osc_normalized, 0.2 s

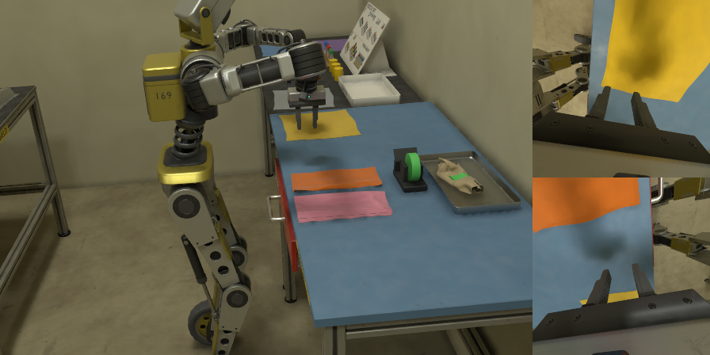R 354 -17 1006, 0 10 -99, -100 1 0, 38. L 357 225 1007, 0 -10 -99, 100 0 0, 38. Base. Camera 122 -1800 1713, 5 90 -44, 99 -8 -6

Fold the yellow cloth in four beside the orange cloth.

[0.038, 0.083, -0.028, 0.000, 0.000, 0.000, 0.30, 0.036, 0.081, -0.028, 0.000, 0.000, 0.000, 0.32, 0.000, 0.000, 0.000]
